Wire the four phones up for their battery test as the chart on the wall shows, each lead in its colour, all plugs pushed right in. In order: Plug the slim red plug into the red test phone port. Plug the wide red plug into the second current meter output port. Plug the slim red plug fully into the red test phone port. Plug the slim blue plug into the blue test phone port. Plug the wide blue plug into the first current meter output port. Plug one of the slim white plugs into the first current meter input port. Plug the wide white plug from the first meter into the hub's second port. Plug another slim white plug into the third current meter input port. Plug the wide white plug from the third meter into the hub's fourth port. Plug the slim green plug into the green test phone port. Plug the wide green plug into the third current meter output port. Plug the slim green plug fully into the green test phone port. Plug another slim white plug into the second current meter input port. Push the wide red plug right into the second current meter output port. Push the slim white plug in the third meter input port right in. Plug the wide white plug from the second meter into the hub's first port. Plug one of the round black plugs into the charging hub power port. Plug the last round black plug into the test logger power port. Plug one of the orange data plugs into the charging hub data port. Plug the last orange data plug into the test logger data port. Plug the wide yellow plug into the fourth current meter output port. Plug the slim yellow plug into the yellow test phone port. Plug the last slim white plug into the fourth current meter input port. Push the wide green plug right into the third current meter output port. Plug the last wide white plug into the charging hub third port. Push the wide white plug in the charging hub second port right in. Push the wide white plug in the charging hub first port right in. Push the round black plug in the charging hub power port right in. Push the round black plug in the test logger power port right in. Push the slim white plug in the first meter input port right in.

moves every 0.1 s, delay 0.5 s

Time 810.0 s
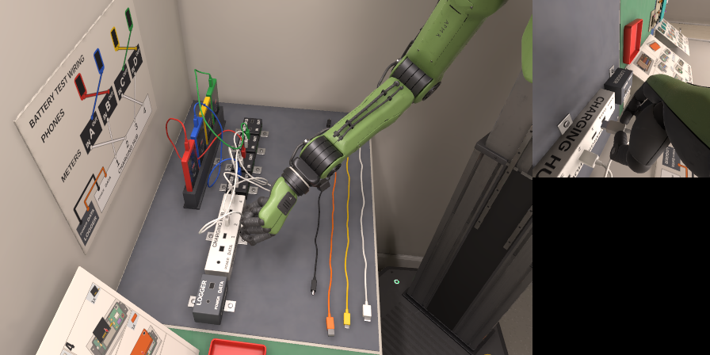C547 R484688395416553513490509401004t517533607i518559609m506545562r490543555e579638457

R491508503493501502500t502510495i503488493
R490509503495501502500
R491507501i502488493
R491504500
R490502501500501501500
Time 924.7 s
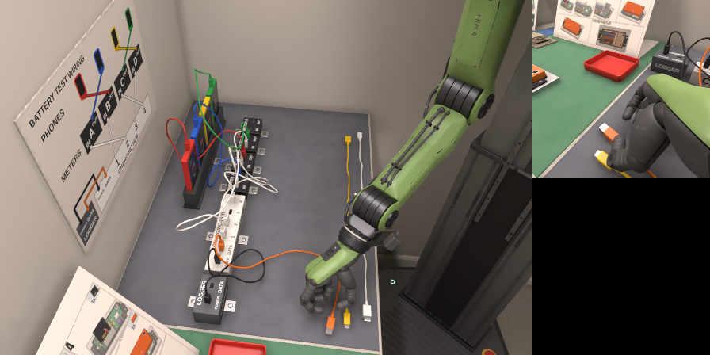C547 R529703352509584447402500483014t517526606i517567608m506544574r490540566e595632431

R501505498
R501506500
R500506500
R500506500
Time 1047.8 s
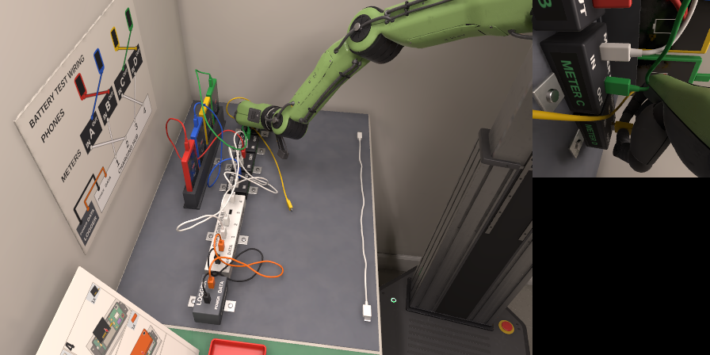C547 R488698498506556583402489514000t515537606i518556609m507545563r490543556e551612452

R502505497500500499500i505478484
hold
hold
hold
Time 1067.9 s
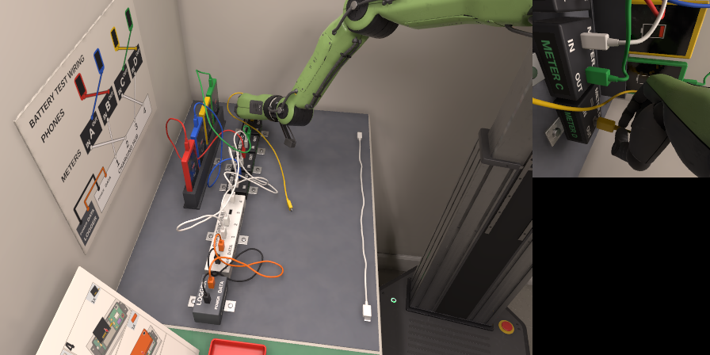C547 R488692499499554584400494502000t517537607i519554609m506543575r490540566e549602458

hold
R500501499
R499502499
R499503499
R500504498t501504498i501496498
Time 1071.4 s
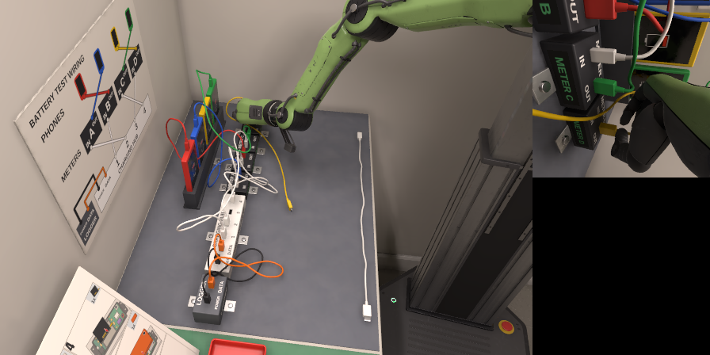C547 R488693496499555584400495501002t517535606i519559608m506544572r490541564e549602458

hold
hold
Rt500499500i500502500
hold
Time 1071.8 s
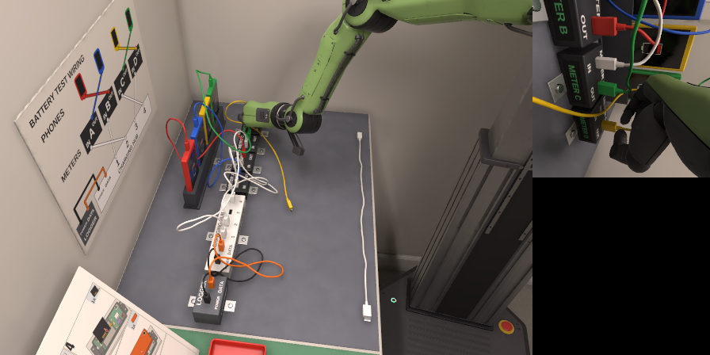C547 R493692491498555584400495501003t518534606i518560608m506544574r490540566e549599459

hold
Rt500499500
hold
hold
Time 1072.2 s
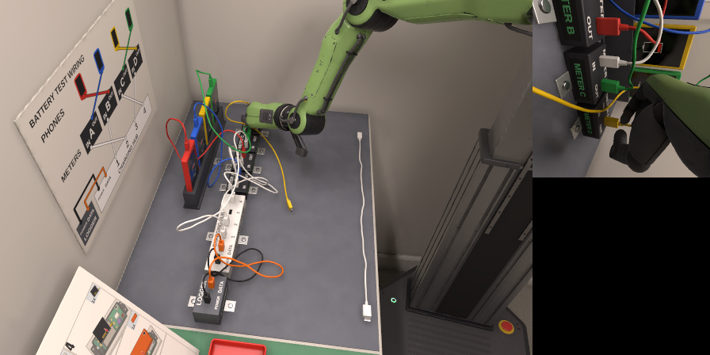C547 R494693491498555584400495501004t518533606i518561608m506544574r490540566e549599460

R504495503
R508489507501499501500
R509486508502501503500
R509487507502503505500
R509487507503505507500
R508488507504505508500
R505493504503504505500
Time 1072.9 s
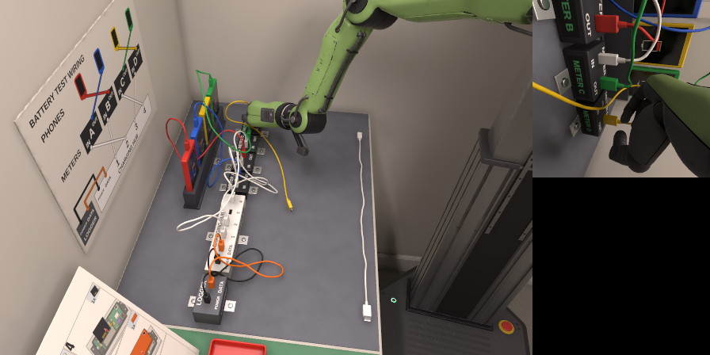C547 R495691492498554584400495501005t518532606i518562608m506544574r490540566e549598460

hold
hold
R500500500
R501500498
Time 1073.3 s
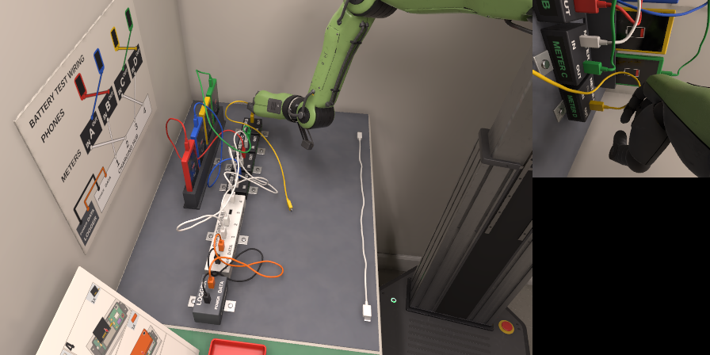C547 R499685495497551586401486505005t518532606i518562608m506544574r490540566e549594462

R506501489
R512503476499499499500
R518504461497497497500
R521506450494495495500
R521509445491493493500
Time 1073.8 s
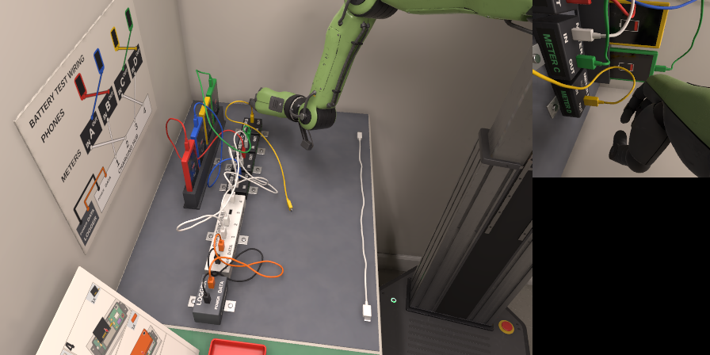C547 R500684496498549587402483507005t518532606i518562608m506544574r490540566e549594462

R518512443489492491500
R513513443487490490500
R509513442486488489500
R506512442485486489500
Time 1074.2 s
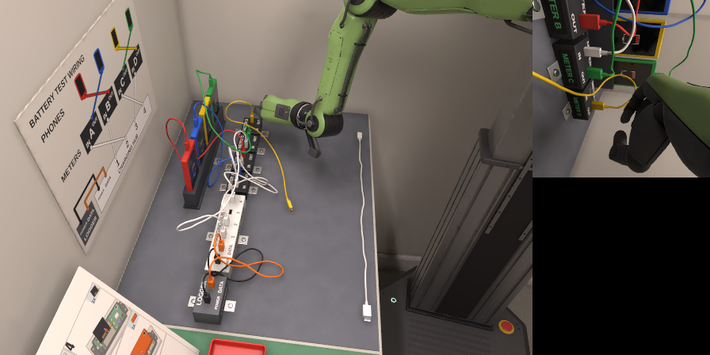C547 R504685486497551586401485505005t518532606i518562608m506544574r490540566e549594462

R504511444485486489500
R503509457488489491500
R501506472491492494500
R500502486495496497500
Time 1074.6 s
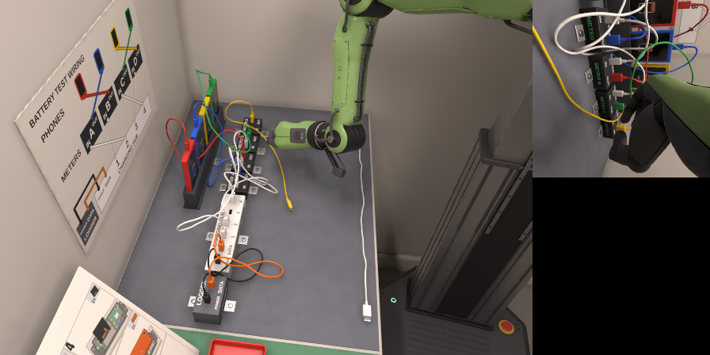C547 R511690462494564576400497494005t518532606i518562608m506544574r490540566e546593460

hold
R500500500
hold
hold
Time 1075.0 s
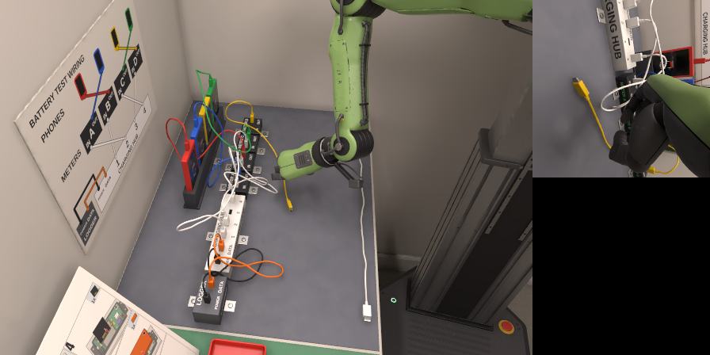C547 R513695438492579561404509475005t518532606i518562608m506544574r490540566e541591456

R500495500e499494500
R500487500e499486500
R500479500e498478499
R500476499e498476499
R500479499e501479500
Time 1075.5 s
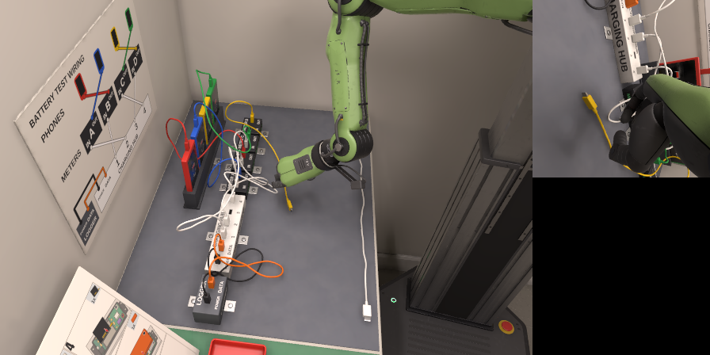C547 R513696435492582557405511471005t518532606i518562608m506544574r490540566e540591455

R500486499e502486501
Re501494501
hold
hold
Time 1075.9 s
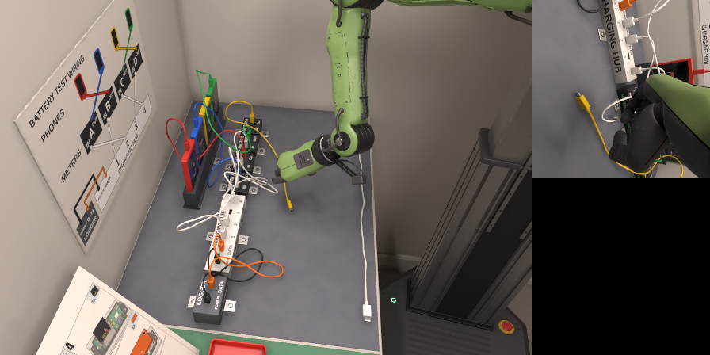C547 R513691435492582557405510471005t518532606i518562608m506544574r490540566e540585455

hold
hold
B500500494
B500500479
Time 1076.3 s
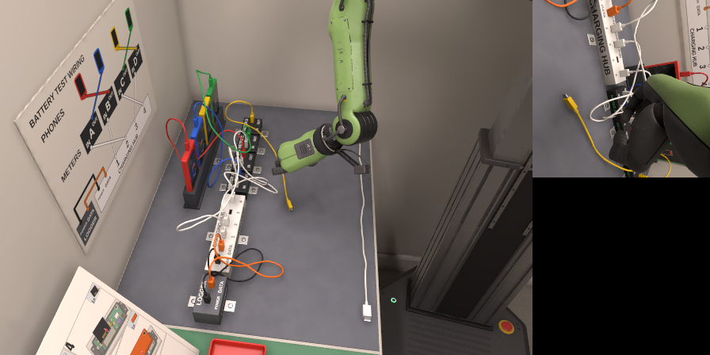C547 R513685435492582557405510471005t518532606i518562608m506544574r490540566e540579455

R500500501 B500500461
B500500447
R501500502 B500500438
R501499502 B500500436
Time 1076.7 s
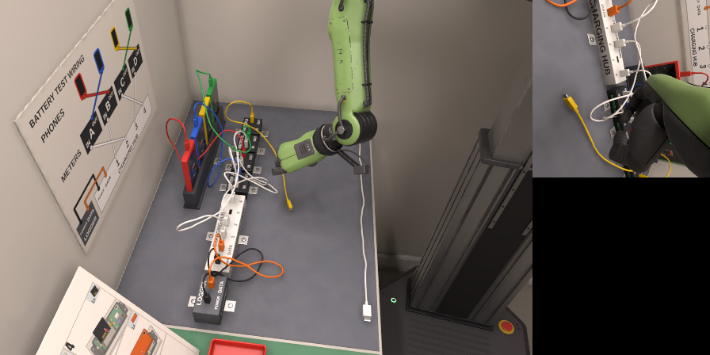C547 R513685435492582557405510471005t518532606i518562608m506544574r490540566e540579455

B500500440
B500500451
B500500466
R499500498 B500500485
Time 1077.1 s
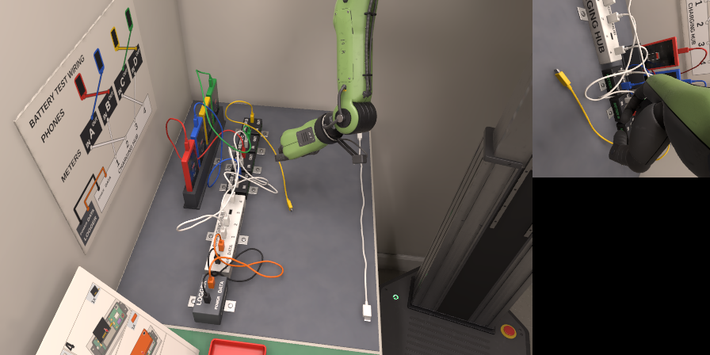C547 R516685448497582557402511481005t518532606i518562608m506544574r490540566e545579465

R499500497
hold
hold
hold
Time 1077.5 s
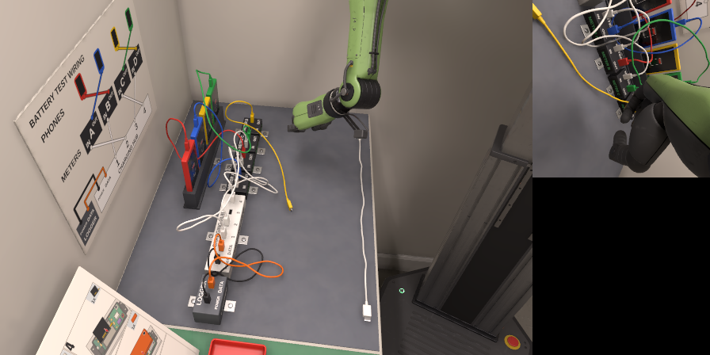C547 R526685471508582557401511498005t518532606i518562608m506544574r490540566e557579482

hold
R496506493495499499500
R490512485489498499500
R485516476482497498500
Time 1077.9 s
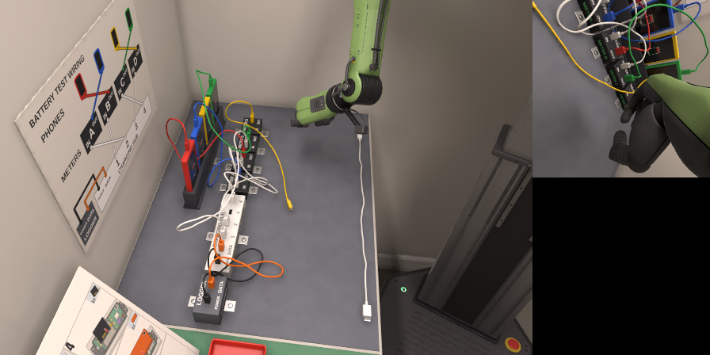C547 R527685473509582557401510501005t518532606i518562608m506544574r490540566e559579485

R482517468478495496500
R481514464476494495500
R481511462476494495500
R481510461476495496500
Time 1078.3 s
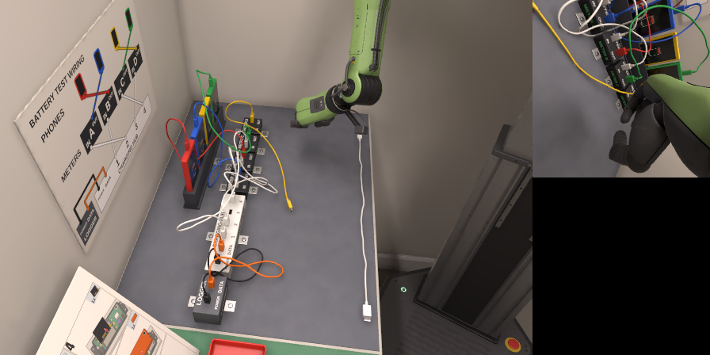C547 R527686472509583554401511500005t518532606i518562608m506544574r490540566e559580484

R481510461475495497500
R484509463475495498500
R488507466476494499500
R492506468476493499500
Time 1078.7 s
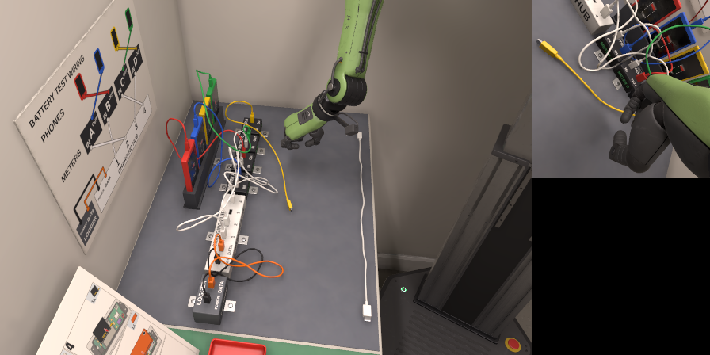C547 R520693459511595528402514489005t518532606i518562608m506544574r490540566e556580482

R496505471477494500500
R501508479482499501500
R503511487489503500500
R502509494494503500500
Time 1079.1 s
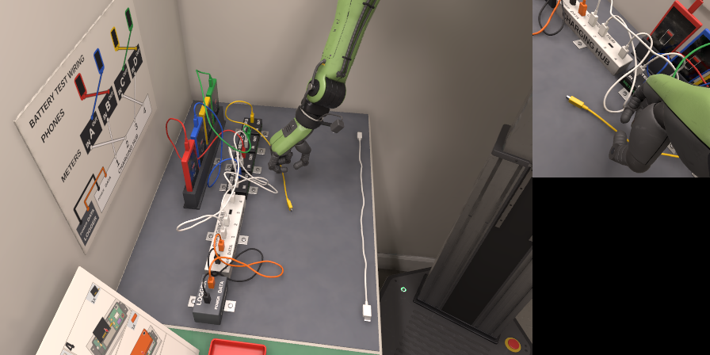C547 R513697442515599494404513477005t518532606i518562608m506544574r490540566e557586481

hold
hold
R500500499
R501501498500499501500t500504500i500496500
